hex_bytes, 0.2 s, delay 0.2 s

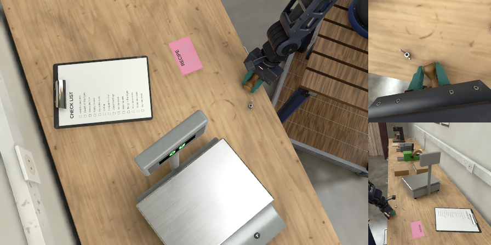R 225 1200 450, -29 91 -30, -71 0 70, 30. Camera 2115, 1 97 26, 100 -1 0

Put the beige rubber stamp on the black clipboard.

85C800737800800800C43
